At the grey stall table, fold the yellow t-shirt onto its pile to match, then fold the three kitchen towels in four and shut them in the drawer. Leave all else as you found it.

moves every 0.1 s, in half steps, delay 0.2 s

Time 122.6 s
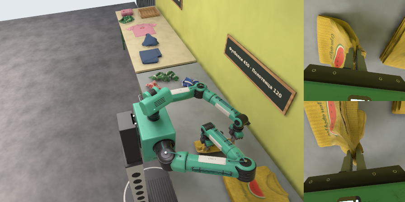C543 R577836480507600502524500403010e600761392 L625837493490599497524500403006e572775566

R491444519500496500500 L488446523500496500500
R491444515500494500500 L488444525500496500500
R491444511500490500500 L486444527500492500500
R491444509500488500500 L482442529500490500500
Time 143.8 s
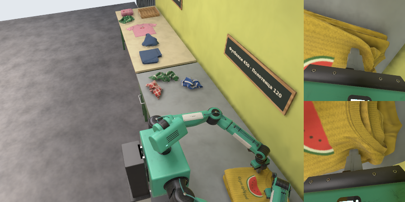C543 R666861397509599509600491502000e607791318 L661862443511599492595492531000e586783506

R498502502 L498502502
hold
hold
R498504500 L498502500
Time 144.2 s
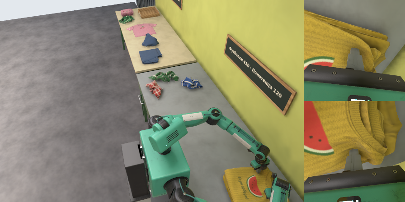C543 R666862397509599509600491502000e607791318 L661863443511599492595492531000e586783506

hold
hold
hold
hold
L498504500
hold
L498502500
hold
hold
R498504502
L498504500
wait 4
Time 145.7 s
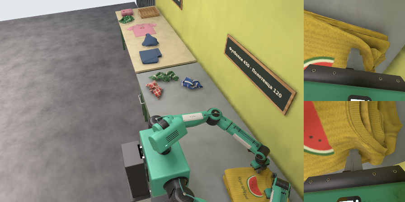C543 R666862397509599508600491502000e607791318 L661863443511599493595492531000e586784505

hold
R498502502
hold
hold
R498504500
L498502502
hold
L498504500
L498504500
hold
R498504502
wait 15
R500502502500500500516 L500504502500500498516
R502502502 L502502504
R504502502500500500513 L504502504500500500520
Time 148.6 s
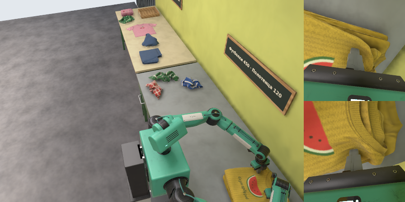C543 R666862397509599508600491502000e607791318 L661863443511599492595492531000e586784505

R506502500 L504504502
R506504500500500500508 L504504502500500500508
R506504502 L506502504
R506502502500500500508 L504504504500500500508
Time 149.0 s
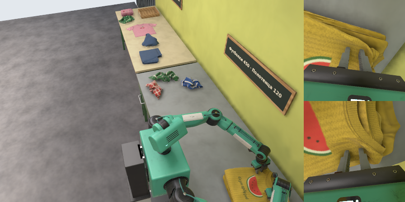C543 R667861397509599508600491502023e608791318 L663863443511599493595491531022e587784505

R508502501 L506504506
R508504501500500500508 L506504504500500500508
R508502501 L506502506
R508502501500500500508 L506504504500500500508
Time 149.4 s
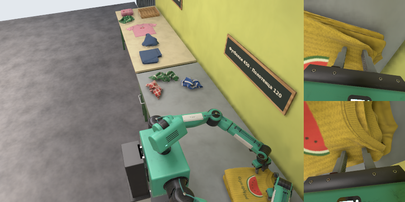C543 R669861397509599509600491502037e608791319 L664863443511599493595491531037e587784504

R508502501 L506502506
R508504501500500498507 L506504504500500500507
R508502501 L506502506
R506502502500500500508 L506502504500500500507
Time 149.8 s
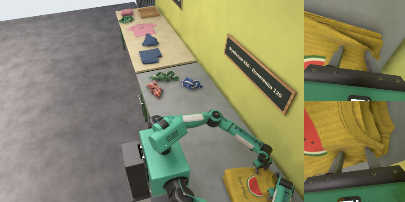C543 R671861397508599509600492502052e609792320 L666863444511599492595492531053e587785502

R508502501 L508502505
R508502501500500500508 L506504504500500498507
R508500501 L506502506
R506502502500500498507 L506502506500500498508
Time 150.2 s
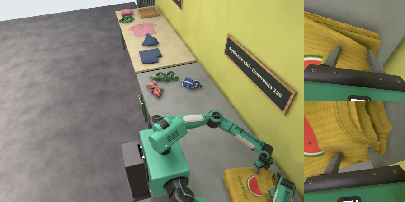C543 R672861397508599509600492502067e609792322 L668863444510599492595493531067e587786501

R508502501 L508502505
R508502501500500498507 L506502504500500498507
R508500501 L506502506
R506502502500500498507 L506502506502500498507
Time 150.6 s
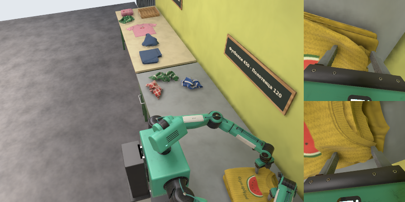C543 R674861397508599509600492502082e610792323 L669862445511599492595492531082e587786500

R508500499 L508502505
R508502499500500498507 L506502504500500500507
R510502501 L506502506
R508502501498500498508 L506502506500500498508
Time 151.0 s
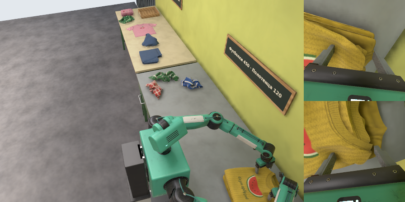C543 R676861397508599509600492502096e610792324 L671862446511599492595492531096e588787498

R508500501 L506502506
R504498500500500498500 L504500504
R502492500 L500494504
R500492500 L500492504502500498500
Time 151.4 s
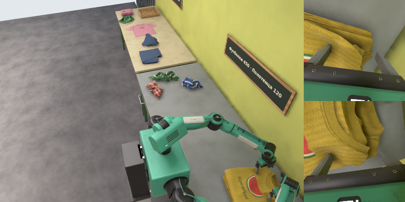C543 R678861397508599508600492502110e611792325 L673862446511599492595492531110e588787497

hold
R498496500
L496498502
hold
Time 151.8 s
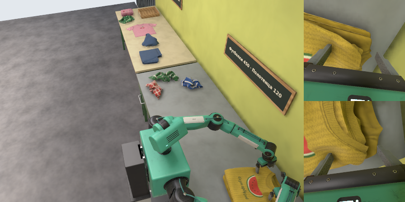C543 R678860397509599508600491502110e610791325 L673861447511599492595492531110e588787497

hold
R496478500 L494476500500502500500
R494458500498502502500 L490450501502504502500
R486438499 L482428503502508502500
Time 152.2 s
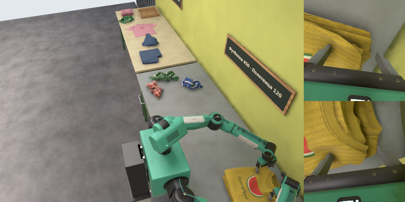C543 R678860397509599508600491502110e610791324 L673861447511599492595492531110e588786497

R476432498498506504500 L472422506502512502500e499456522
R468428494498516504500 L459422511504522504500
R461430493498524504500e495466482 L449426516506530506500
R455432491498528504500 L441432520506534506500
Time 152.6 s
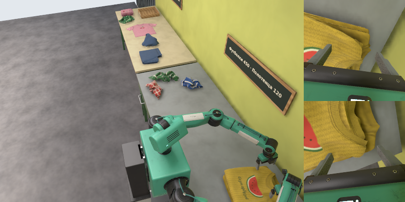C543 R676849396508599507600493499110e610787322 L670849447510599493596492526110e587779502

R449436489500530506500 L437436520504536506500
R447438490500530506500 L433438523504536506500
R447438488500530506500 L435438522506536506500
R447438490500530506500 L435442520506536506500e480462537
